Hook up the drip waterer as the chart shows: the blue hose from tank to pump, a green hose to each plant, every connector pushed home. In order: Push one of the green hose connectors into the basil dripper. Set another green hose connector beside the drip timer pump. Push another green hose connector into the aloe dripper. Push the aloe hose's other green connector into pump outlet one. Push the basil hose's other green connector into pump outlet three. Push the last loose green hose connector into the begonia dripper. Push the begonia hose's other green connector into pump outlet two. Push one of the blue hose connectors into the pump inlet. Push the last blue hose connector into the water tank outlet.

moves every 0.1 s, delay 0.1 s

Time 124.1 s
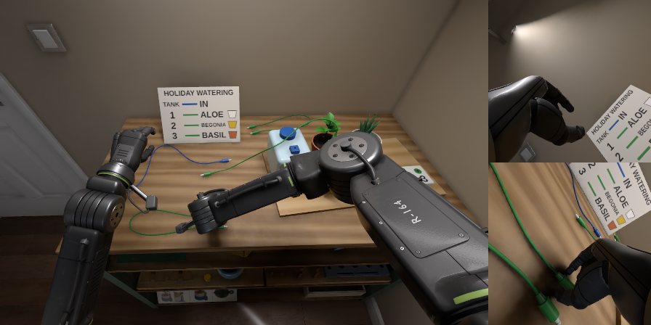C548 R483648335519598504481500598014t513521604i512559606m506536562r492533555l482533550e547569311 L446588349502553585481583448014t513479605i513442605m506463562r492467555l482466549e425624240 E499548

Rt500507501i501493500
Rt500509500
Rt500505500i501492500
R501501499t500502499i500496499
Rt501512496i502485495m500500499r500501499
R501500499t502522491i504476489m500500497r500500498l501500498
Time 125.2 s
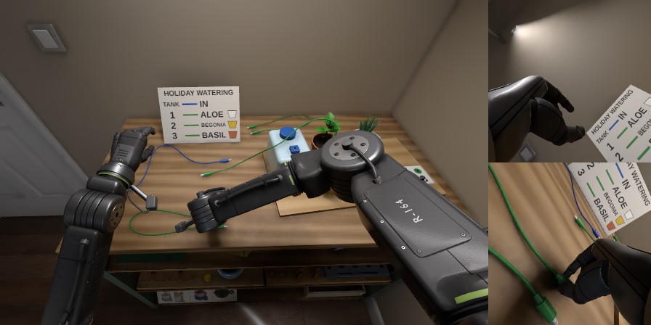C548 R483646335519598504481500598001t512530604i514550605m506536558r492533552l482533547e548568311 L446588349502553585481583448014t513479605i513442605m506463562r492467555l482466549e425624240 E499548

R501469499t502509497i501490496r500500498l500500498e498467505
R501476499t502508498i501491497m500500497r500500498 Le500499501
R501486499r500501498l500501498
Rm500501498
Rt501510497r500501499
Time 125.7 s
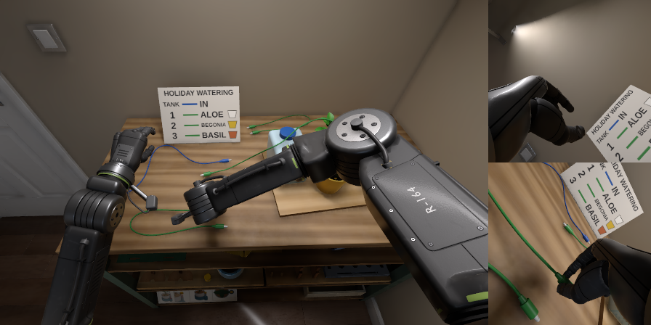C548 R483637335519598504481500598003t513528604i513550605m506536554r492533549l482534545e548559313 L446588349502553585481583448014t513479605i513442605m506463562r492467555l482466549e425624240 E499548

Rm500501499r500501499l500501499
hold
hold
R509491501
R518482504500500501500t501509497r499501499
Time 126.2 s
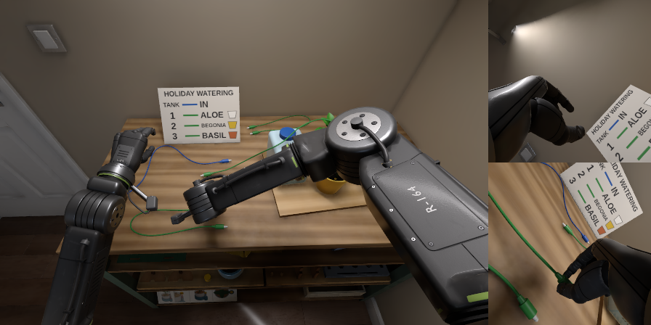C548 R483637335519598504481500598003t513529604i513550605m506538553r492535548l482535543e547558313 L446589349502553585481583448014t513479605i513442605m506463562r492467555l482466549e425624239 E499548

R529472507500501503500
R536465508499503506500e544474500 Le499500501
R542458509499506510500t501511496i502489496e552462496
R546453509500508513500t501514495i502486495e557460491
R548450508500509515500t502516494i503484494e563465485
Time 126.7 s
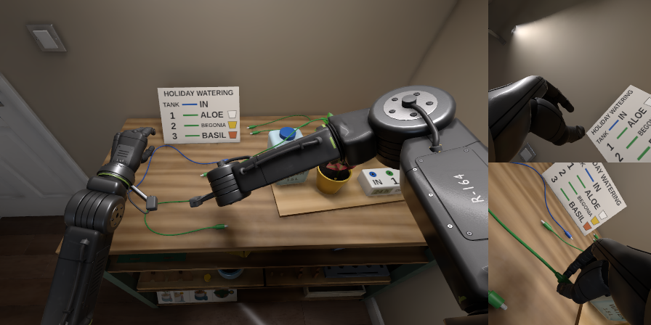C548 R495624338512599503485499599003t513529604i514550605m506538553r491536547l482535543e561550313 L446588349502553585481583448014t513479605i513442605m506463562r492467555l482466549e424624239 E499547

R549449506499510515500t502519493i503480492e567471479
R548448504499510516500t503522491i504478490e568475473
R548447502499510516500
R547447501500510516500t503521491i503479490
R546447499500510516500t503519492i504481492
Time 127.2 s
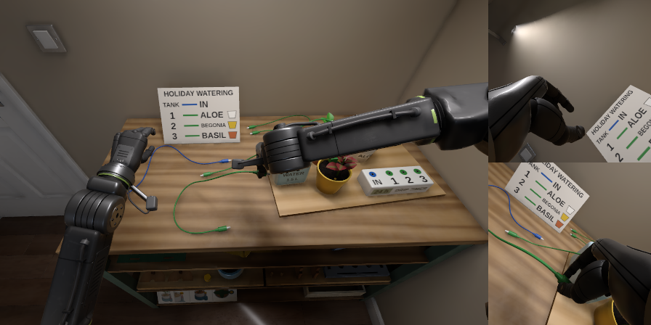C548 R513604341490599502499498600002t513529604i513549605m506537553r491536547l482535543e587538305 L446589349502553585481583448014t513479605i513442605m506463562r492467555l482466549e424624239 E499548

R546447499500510516500t502518493i503483493
R546447499499510516500t502517493i503484493
R546447499500510516500t502516494i503484494
R546447498502512516500t502515494i503485494
R546447498504514515500
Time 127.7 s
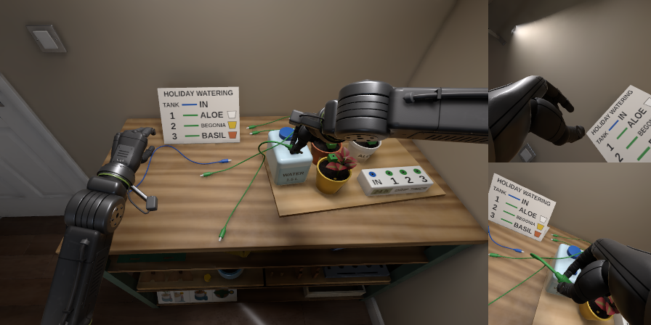C548 R531583341469595505513499599002t513529604i513550605m506537553r491536547l482535543e610535287 L446589349502553585481583448014t513479605i513442605m506463562r492467555l482466549e424624239 E499548

R545447497506516514500t501515495
R545447497507518514500
R546449497508518514500t502517494i502483493
R549452497508519514500
R553458497508519514500
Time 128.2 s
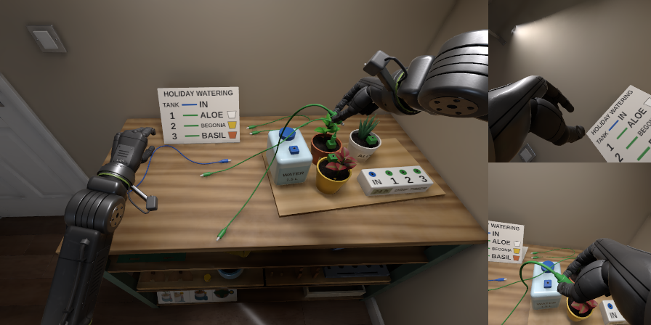C548 R549562341453585522536495593002t513529604i514550605m506537553r491536547l482535543e622537269 L446589350502553585481583448014t513479605i513442605m506463562r492467555l482466549e424624240 E499548

R558466497508519514500t502516494i502484494
R562474497508519514500
R565483498508519513500
R566491498508519513500t502515495i502485495
R567497498509519513500t502514495i502486495
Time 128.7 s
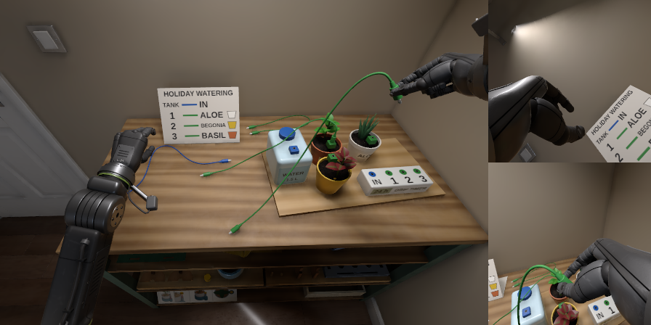C548 R573550342446572544560495580002t513529604i513550606m506537553r491536547l482535543e629545252 L446589350502553585481583448014t513479605i513442605m506463562r492467555l482466549e424624240 E499548

R567500498509518513500t502509497i502490497
R568501498508516513500t501507498i501492498e501525463
R567502500508513512500i501492497e500523468 Le502501501
R565507506508507511500t501504499i501495498m500500501r500500501l500499501
R561513515508501509500m500500502r500500502
